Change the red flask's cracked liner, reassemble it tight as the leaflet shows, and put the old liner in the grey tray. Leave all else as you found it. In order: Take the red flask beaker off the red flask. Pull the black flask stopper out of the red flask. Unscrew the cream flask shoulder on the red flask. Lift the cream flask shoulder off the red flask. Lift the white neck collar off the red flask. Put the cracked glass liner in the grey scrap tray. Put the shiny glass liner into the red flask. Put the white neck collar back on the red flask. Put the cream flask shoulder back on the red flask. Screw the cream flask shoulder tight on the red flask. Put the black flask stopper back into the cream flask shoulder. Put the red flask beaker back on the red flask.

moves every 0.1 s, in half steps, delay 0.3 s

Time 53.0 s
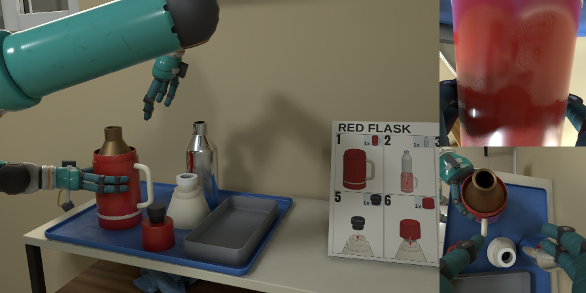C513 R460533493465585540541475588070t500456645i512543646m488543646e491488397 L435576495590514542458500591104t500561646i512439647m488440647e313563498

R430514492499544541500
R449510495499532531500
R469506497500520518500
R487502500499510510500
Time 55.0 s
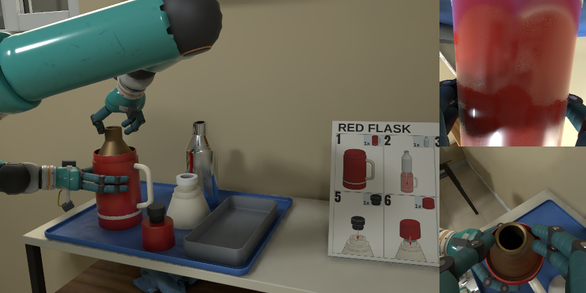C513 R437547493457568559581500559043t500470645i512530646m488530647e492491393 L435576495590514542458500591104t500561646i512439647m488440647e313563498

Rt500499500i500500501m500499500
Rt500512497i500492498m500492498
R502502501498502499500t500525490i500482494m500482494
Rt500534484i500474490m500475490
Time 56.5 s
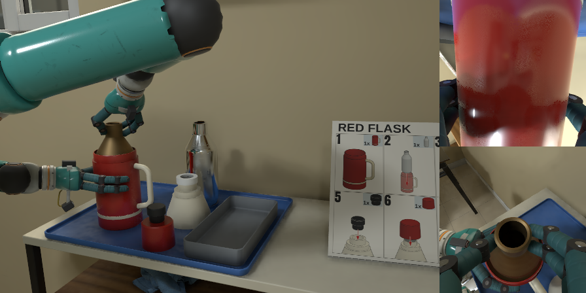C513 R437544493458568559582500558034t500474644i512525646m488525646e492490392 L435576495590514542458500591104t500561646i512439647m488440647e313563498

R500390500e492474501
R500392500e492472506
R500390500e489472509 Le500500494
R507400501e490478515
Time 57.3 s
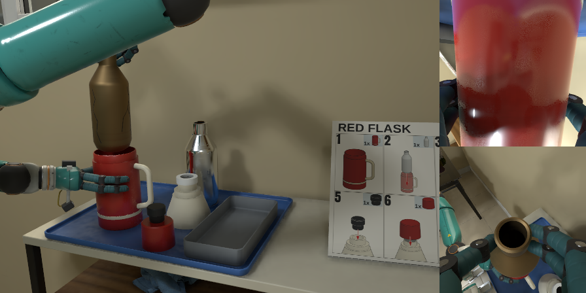C513 R438501493458568559581500558034t500475644i512525646m488525646e489480392 L435576495590514542458500591104t500561646i512439647m488440647e313562498

R608508488477524496500
R605510488477526496500
R604526489474528496500
R600534491473530495500
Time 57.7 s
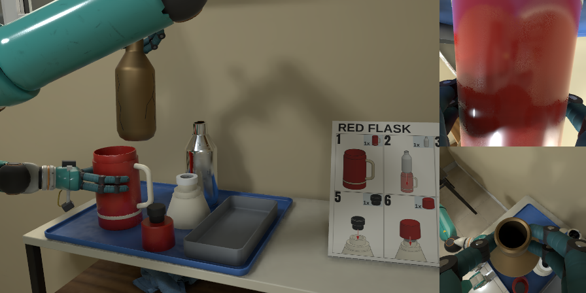C513 R460497490469578554590507542034t500475644i512525646m488525646e488479391 L435576495590514542458500591104t500561646i512439647m488440647e313562498

R594548492470532495500
R586560492470534495500
R579572494468534494500
R569580496468534494500e499504531
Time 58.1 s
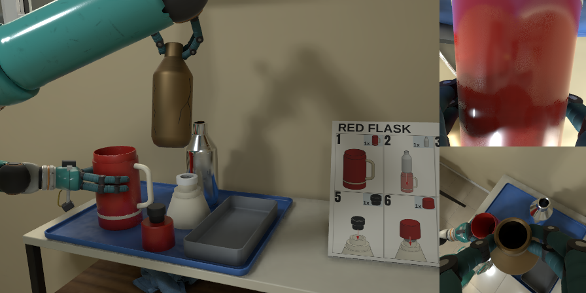C513 R480502487479587545597511524034t500475644i512525646m488525646e489480393 L435576495590514542458500591104t500561646i512439647m488440647e313563498

R564586497467534495500
R561586497470534495500
R561588497470534495500
R556584496471532496500
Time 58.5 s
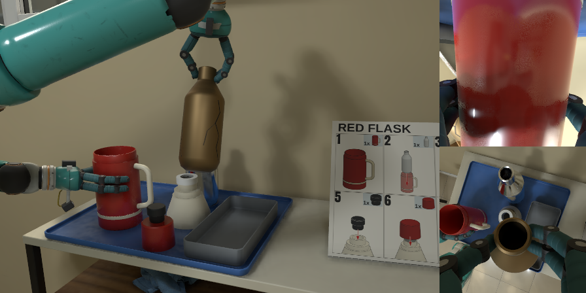C513 R497517485492596528599510497033t500475644i512525646m488525646e489481399 L435576495590514542458500591104t500561646i512439647m488440647e313563498

R544566498477524496500
R530544499484516497500
R514520499491510498500
Ri500473490m500479491
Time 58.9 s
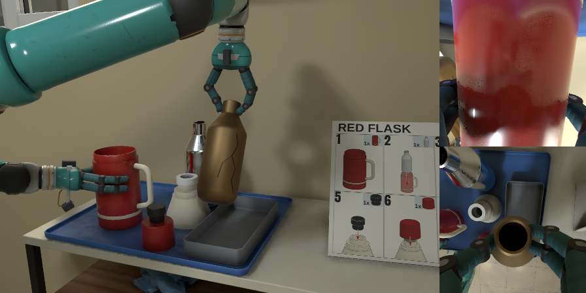C513 R511537483499600505595503468033t500475644i512525646m488524646e489486411 L435576495590514542458500591104t500561646i512439647m488440647e313563498

hold
hold
hold
hold
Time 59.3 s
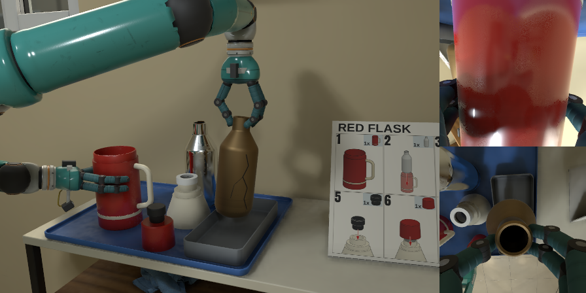C513 R514541482501600500593500463030t500476644i512526646m488520646e488487413 L435576495590514542458500591104t500561646i512439647m488440647e313563498

R500500503
hold
hold
hold
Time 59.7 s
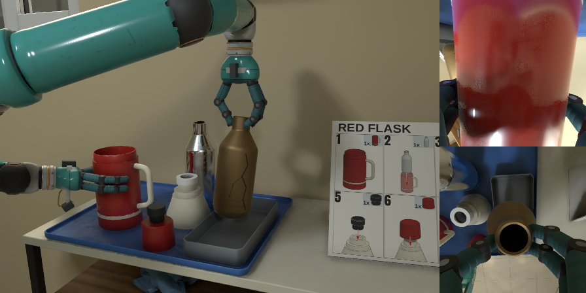C513 R514541482501600500593499463030t500476644i512526646m488520646e488487413 L435576495590514542458500591104t500561646i512439647m488440647e313563498

R502522501
R504548501
R507564501499500502500e503514503
R507564504e503518505
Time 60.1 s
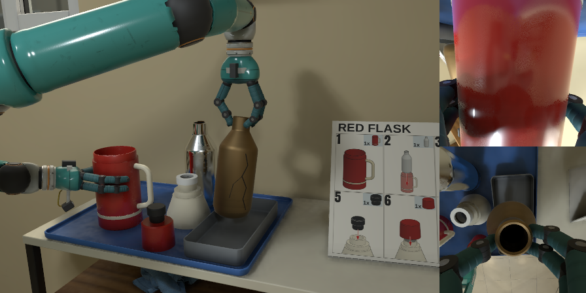C513 R514541483501600500593500463030t500476644i512526646m488520646e489488413 L435576495590514542458500591104t500561646i512439647m488440647e313563498

R510562513e501526520
R514582523i500474491e498538536
R517588533e494542547
R520596535496500502500t500525488m500485495e491548550
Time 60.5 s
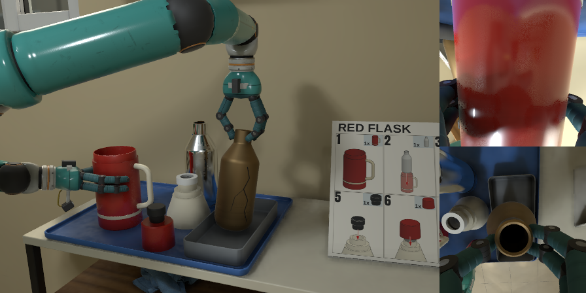C513 R515551484500600501593500463029t500476644i512527646m488519644e489491415 L435576495590514542458500591104t500561646i512439647m488440647e313563498

R518560537t500511497i500486496m500490498e486536544
R512554529t500484511i500510507m500510507
R507536519t500486511i500508507m500508507
R503516508t500491508i500504505m500505505
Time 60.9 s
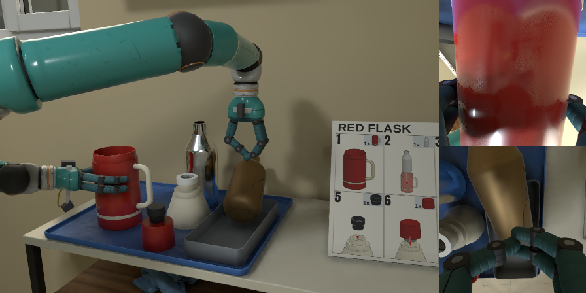C513 R519567491500600499593500463000t500500634i512505639m488505639e487500426 L435576495590514542458500591104t500561646i512439647m488440647e313563498

Rt500500503i500499502m500500502
Rt500505501i500496501m500497501
Rt500506500i500494500m500495500 L502500501500500500500
Ri500494500m500495500
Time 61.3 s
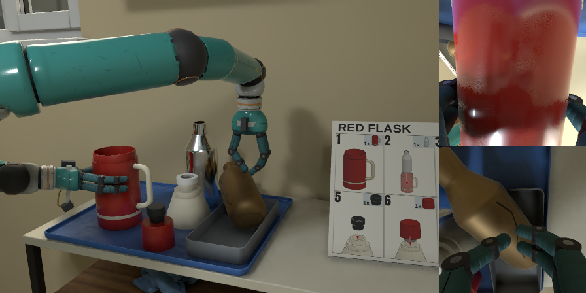C513 R520573494500600500593500463007t500488645i512512647m488512646e485503429 L435576495590514542458500591104t500561646i512439647m488440647e313563498

Rm500495500
Rt500510495i500491496m500492497 L500502500
Rt500520488i500484491m500485492
Rt500522487i500482490m500483491
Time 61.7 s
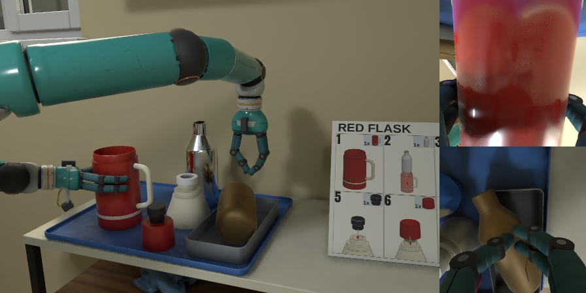C513 R520573494500600500593500463000t500494646i512506647m488507647e485503429 L435576496590514542458500591104t500561646i512439647m488440647e313563498

Rt500521487i500482490m500484491
R497506503500498500500t500511492i500491494m500492495
R495508509500492500500t500486501i500514501m500514501
R493508515500490500500t500465503i500535502m500529503
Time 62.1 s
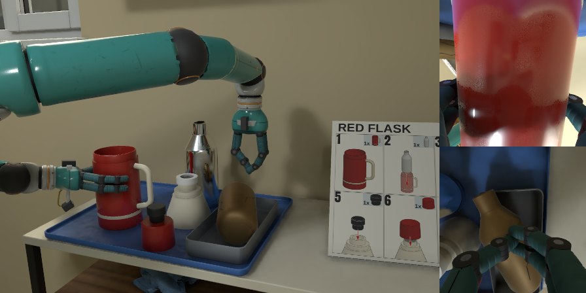C513 R520572494500600500593500463000t500499643i512503645m488503645e485503429 L435576496590514542458500591104t500561646i512439647m488440647e313563498

R493508515500490500500t500459503m500536503
R491508513500490500500t500468501i500529501m500530501
R492510512500490500500m500517499
R494510513500490500500i500508499
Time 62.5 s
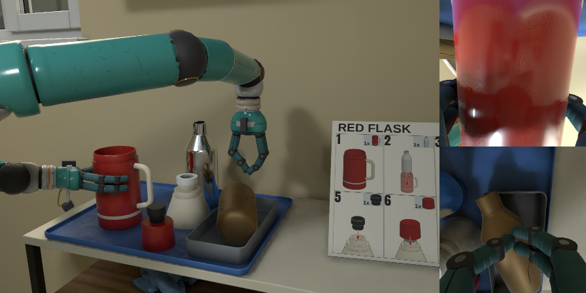C513 R519573496500600500595500468024t500479645i512521647m488520647e484504431 L435576496590514542458500591104t500561646i512439647m488440647e313563498

R493508515500490500500t500499500
R493508515500490500500i500501500m500500499
R494508513500490500500m500499500
R492510512500490500500
